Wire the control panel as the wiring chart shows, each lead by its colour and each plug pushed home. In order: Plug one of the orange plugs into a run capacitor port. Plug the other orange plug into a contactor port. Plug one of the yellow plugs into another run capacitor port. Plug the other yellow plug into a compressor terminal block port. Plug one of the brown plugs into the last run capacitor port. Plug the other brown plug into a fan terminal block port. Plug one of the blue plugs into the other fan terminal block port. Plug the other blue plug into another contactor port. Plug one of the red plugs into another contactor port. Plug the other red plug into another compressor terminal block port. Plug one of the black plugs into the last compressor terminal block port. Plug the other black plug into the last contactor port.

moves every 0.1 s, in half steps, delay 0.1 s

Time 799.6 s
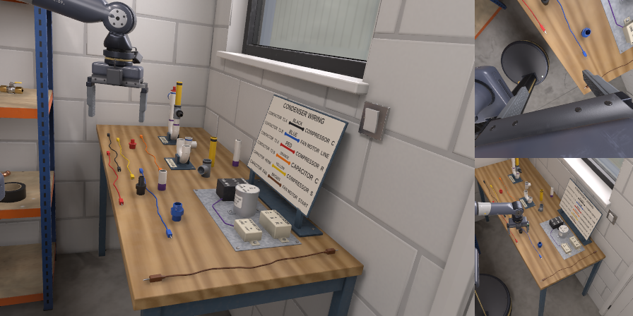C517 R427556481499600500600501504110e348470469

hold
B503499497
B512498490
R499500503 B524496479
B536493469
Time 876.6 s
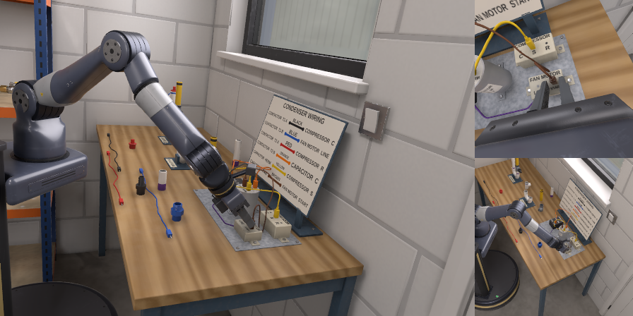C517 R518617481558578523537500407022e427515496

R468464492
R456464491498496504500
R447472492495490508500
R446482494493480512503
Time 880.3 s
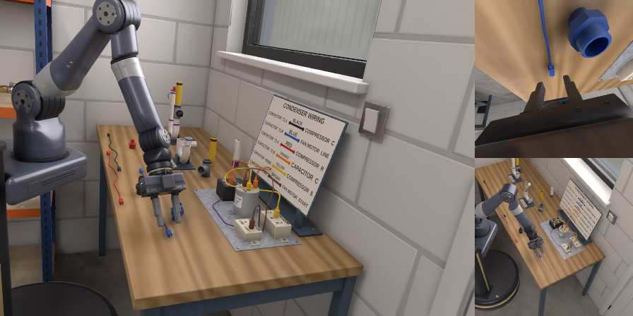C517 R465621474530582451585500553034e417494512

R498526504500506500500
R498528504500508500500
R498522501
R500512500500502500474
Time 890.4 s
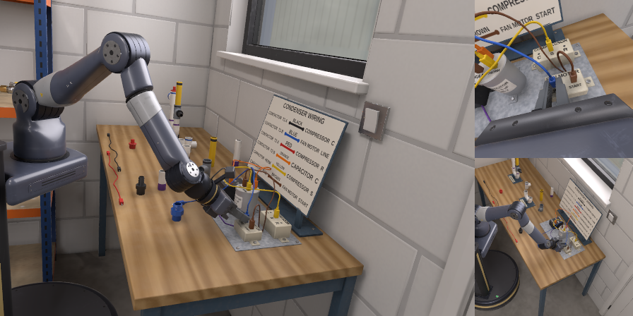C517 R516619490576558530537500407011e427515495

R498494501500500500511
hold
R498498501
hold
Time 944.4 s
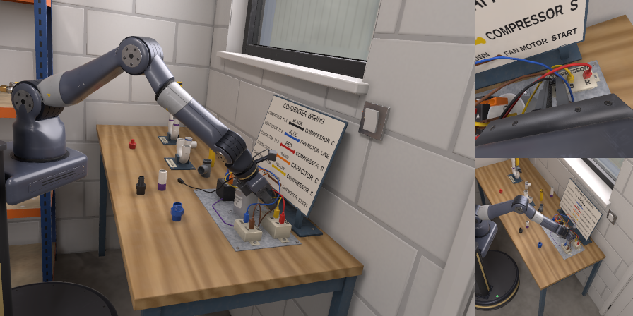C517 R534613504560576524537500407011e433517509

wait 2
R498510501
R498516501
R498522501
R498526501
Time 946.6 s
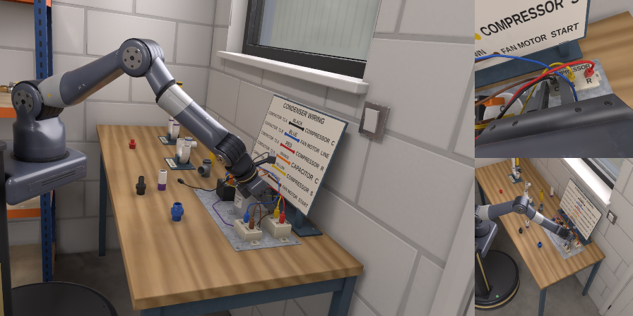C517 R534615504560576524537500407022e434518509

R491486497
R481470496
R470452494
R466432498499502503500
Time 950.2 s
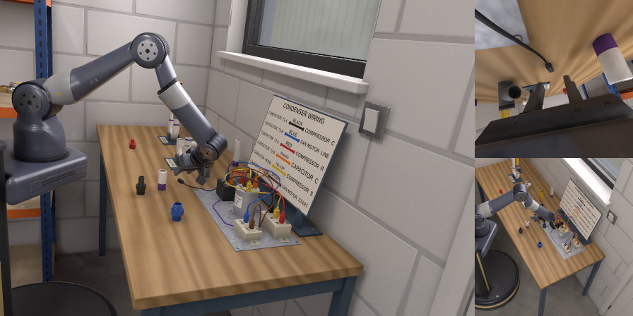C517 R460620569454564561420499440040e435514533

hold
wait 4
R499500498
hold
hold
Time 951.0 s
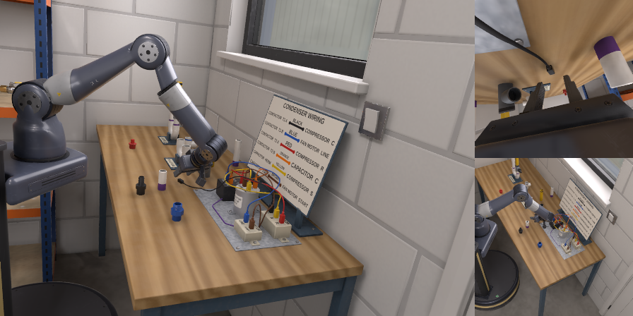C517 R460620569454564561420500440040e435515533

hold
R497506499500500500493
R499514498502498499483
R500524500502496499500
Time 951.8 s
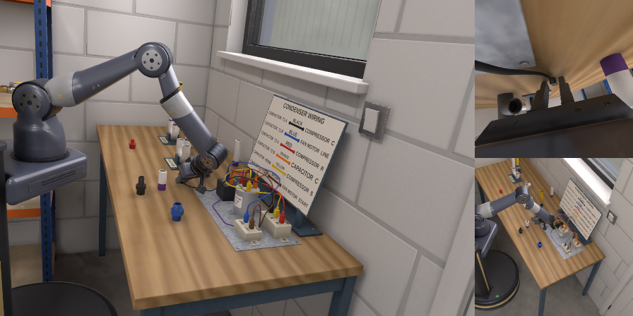C517 R460627569452564560422500438017e438520533

hold
hold
R500500500
R500490500
R503476501499500498500
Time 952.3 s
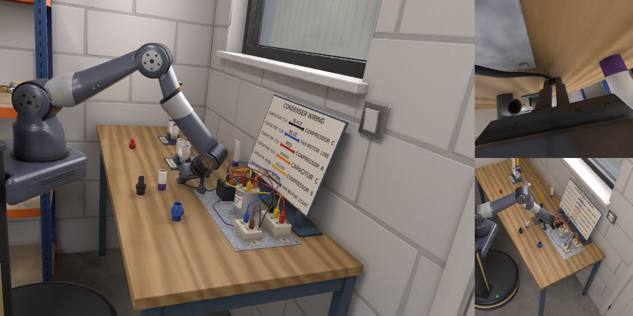C517 R460627569452564560422500437011e438520533

R510454501495500496500
R521436499490500492500
R529432498479500483500
R537432498468500473500
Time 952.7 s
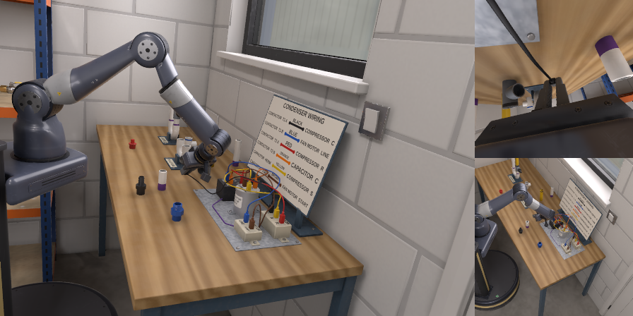C517 R465614569457572554422500437011e432510535

R539434498462500470500
R541434497460500468500
R543436496459500467500
R543438496459500467500
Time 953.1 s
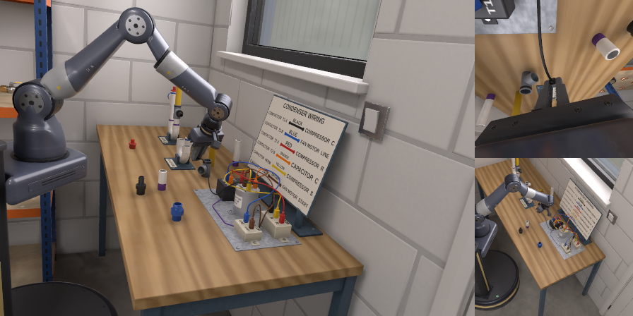C517 R473602568473590533422500437011e423499539

R543440496460500468500
R543440496460498468500
R546440494460498468500
R546444494462500467500
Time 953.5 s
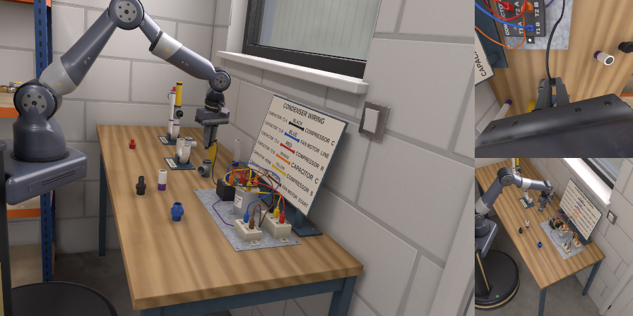C517 R482589567496600504423500436011e413490546

R549454495466500470500
R546470494468500473500
R538496492471500478500
R528520491474500479500
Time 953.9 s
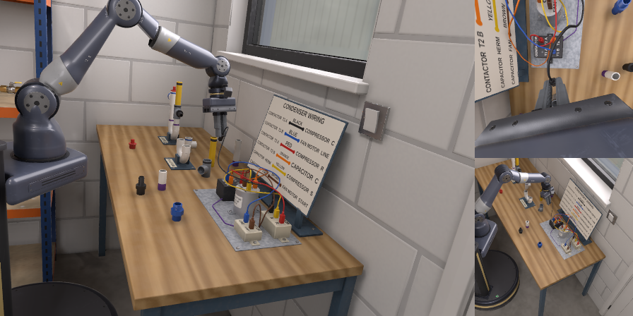C517 R493581566517596479423500436011e410489551

R525544491471500474500
R523558488467500471500
R530560483468500473500
R538556478474498479500
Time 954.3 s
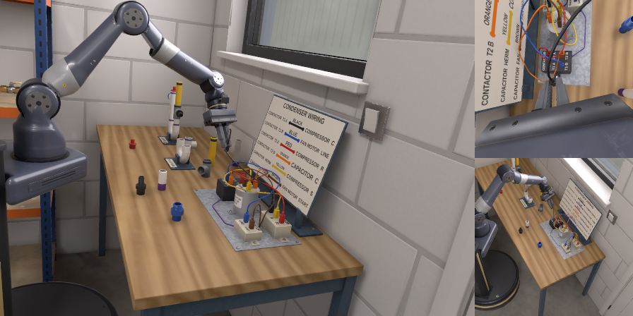C517 R499591564534584458423500436011e413494557

R542548473484498486500
R538538471494500494500
R529532472
R519524478
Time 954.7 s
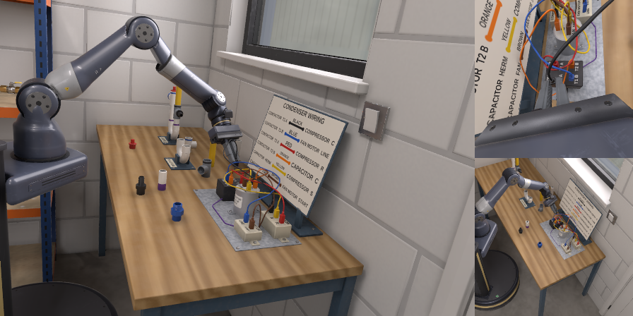C517 R508602558541577451423500436011e422504560

R512516485
R505510492
R502504496
hold
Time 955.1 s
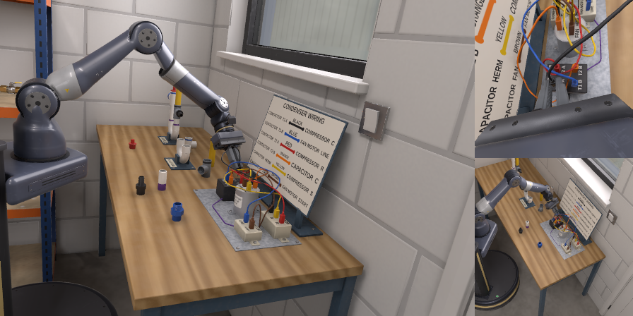C517 R510605555541577451423500436011e424506560

hold
R497498499
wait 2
R498502497
R497506495
R498512494
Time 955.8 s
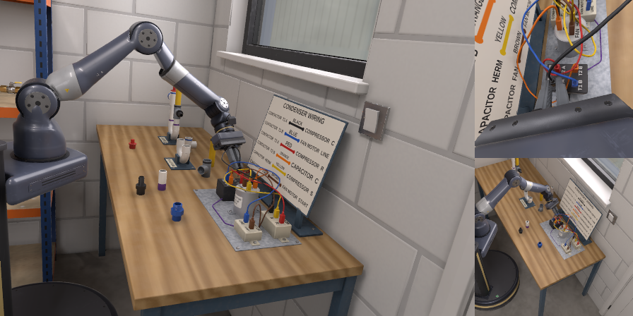C517 R510606555541577451423500436011e425507559

R500516496
R499514498
R497510499
R497508499
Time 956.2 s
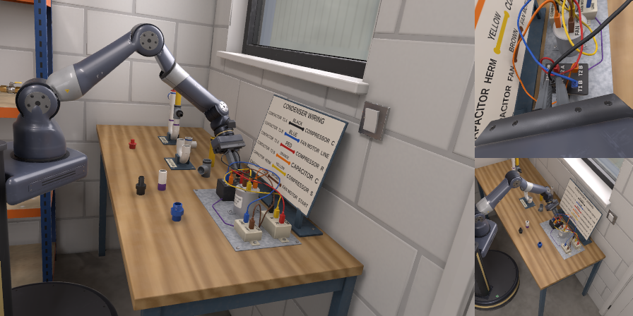C517 R510608555541576451423500436011e426508560

hold
hold
R497506499
R497512499
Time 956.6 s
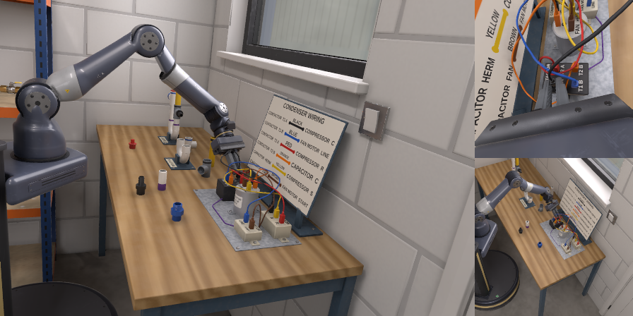C517 R510609555542576451423500436011e426509560

R497520499502500503500
R497526499
R497528499
R497526499504500502500
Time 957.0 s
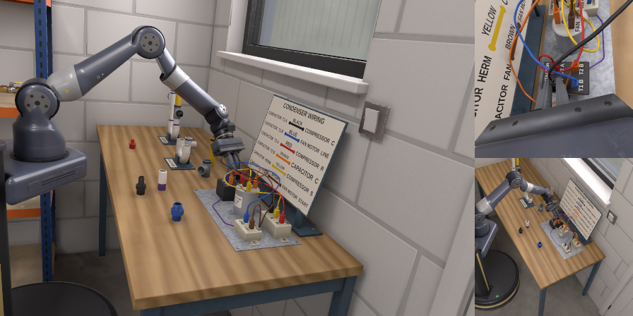C517 R510611555541576451423500436011e427510560

R499526498505500504500
hold
R497520499
R497512499
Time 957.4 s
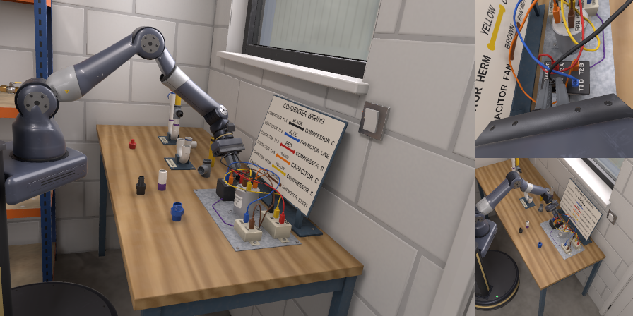C517 R510611555542576450423500436011e427510560

R497504499
R496498498
R496496498
hold
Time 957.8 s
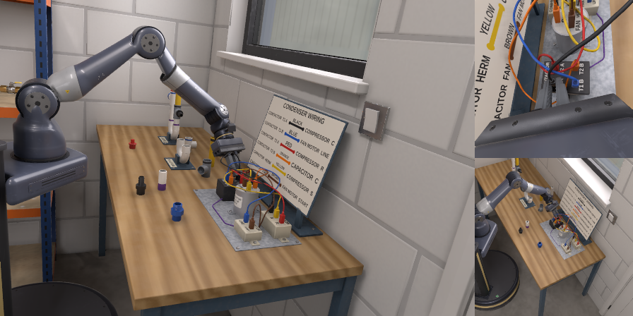C517 R510611555541577451423500436011e427509560

R497496499
hold
R497496499500500500511
hold
hold
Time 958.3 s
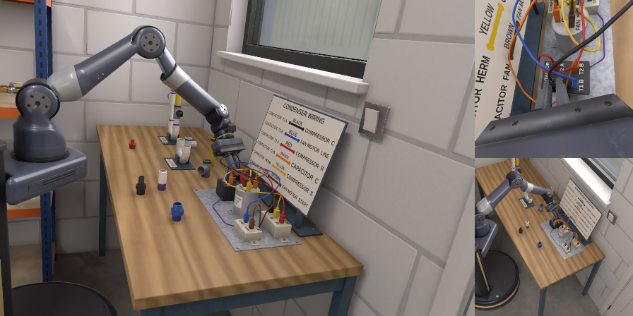C517 R510611554540578452423500436014e426509559

hold
R497498499
R495490503
R493480507
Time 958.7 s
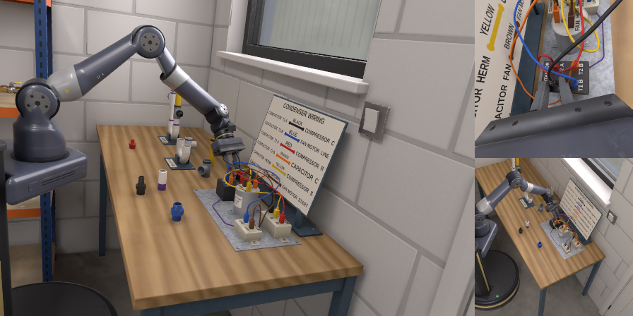C517 R510611554540578452423500436022e426509559

R484464513
R474448519501500502517
R461432525505496504500
R450422525507490507540
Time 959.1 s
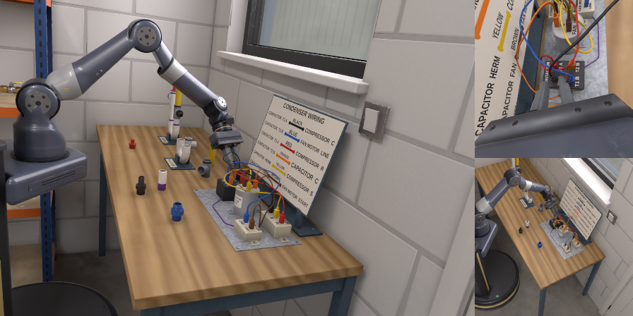C517 R507604557540578452423500436024e422504560

R439416523512484511540
R435416521514480515540
R438422519514480515539
R442430516513480516500
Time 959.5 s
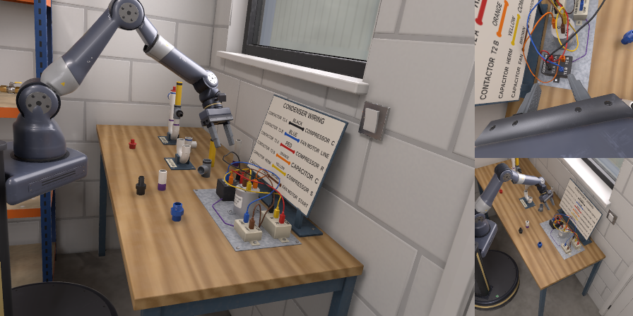C517 R493584563538585465432500426065e404485554

R449444514510484512500
R460454512508488512500
R471466507505492508500
R478474507503494505500
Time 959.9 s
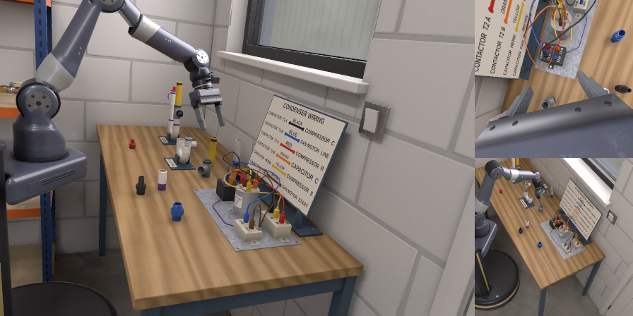C517 R483572566534591475441500419090e395479549

R483482504
R489488502
hold
hold
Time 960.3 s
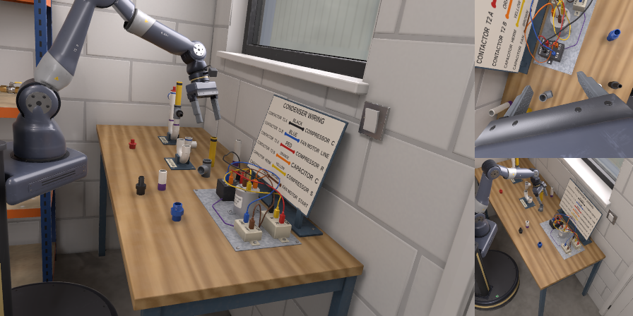C517 R480569567533591477443500418090e392477548

hold
hold
hold
hold
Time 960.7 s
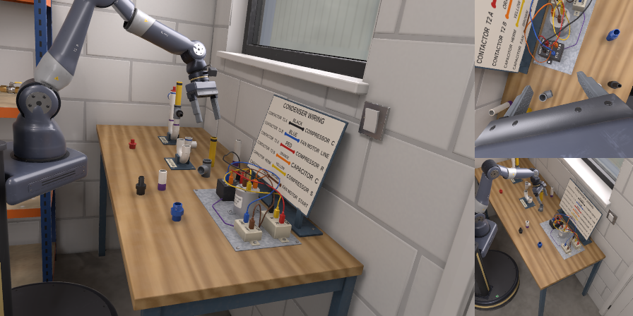C517 R480569567533591477442500418090e392477548

hold
hold
hold
hold
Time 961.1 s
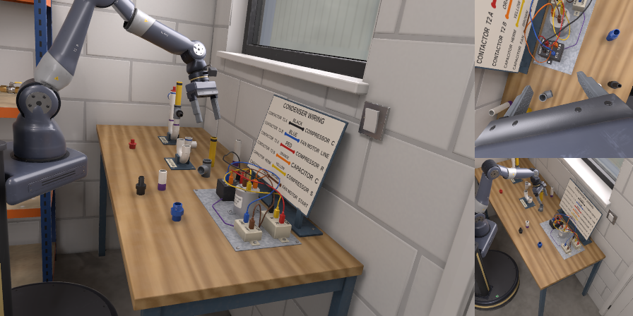C517 R480569567533591477442500418090e392477548

done
